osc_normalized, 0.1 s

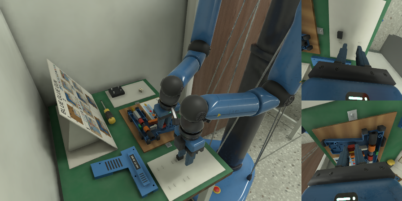R 397 11 839, 2 -20 -98, 99 11 -1, 21. L 406 211 862, 0 0 -100, -13 99 0, 30. Base. Camera 661 542 1432, -28 -73 -62, -93 37 -1

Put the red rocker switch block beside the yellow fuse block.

[0.002, 0.000, -0.006, 0.000, 0.000, 0.000, 0.77, 0.000, 0.000, 0.000, 0.000, 0.000, 0.000, 0.36, 0.000, 0.000, 0.000]
